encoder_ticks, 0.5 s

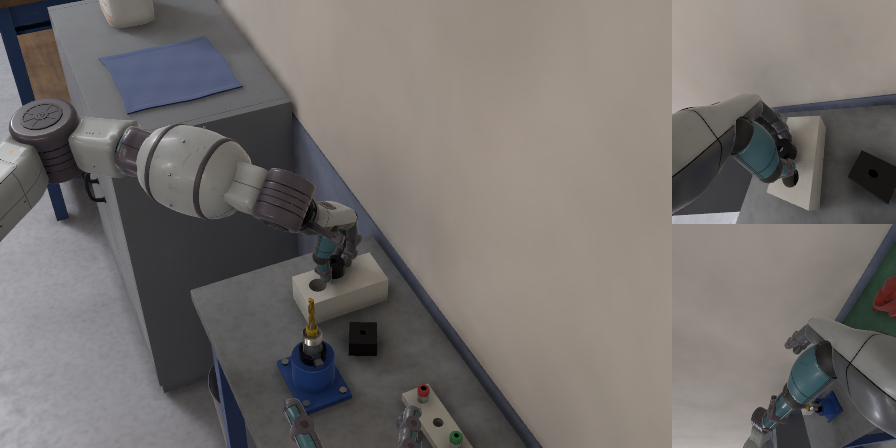R joints 73 60 -12 128 75 -42 123, 692 -182 359, 23 96 17, 92 -16 -36, 119, tips 21 -14 152, 30 130 154, 6 130 155. L joints 136 52 -97 99 59 -87 87, 850 327 86, 0 -1 -100, -77 -64 0, 32, tips 22 -30 153, 34 -82 155, 9 -84 154. Torso joints 288. Base. Camera 491 -685 1123, 25 71 -66, 94 -34 0
2882,2734,1907,3508,2900,1573,3451,119,21,-14,152,30,130,154,6,130,155,3592,2640,944,3172,2724,1058,3039,32,22,-30,153,34,-82,155,9,-84,154,288,0,0,2048

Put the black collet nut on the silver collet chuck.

2882,2733,1907,3508,2901,1575,3450,119,21,-14,152,30,130,154,6,130,155,3664,2584,973,3160,2791,902,3130,18,23,-49,149,33,-71,152,9,-75,151,289,0,0,2048
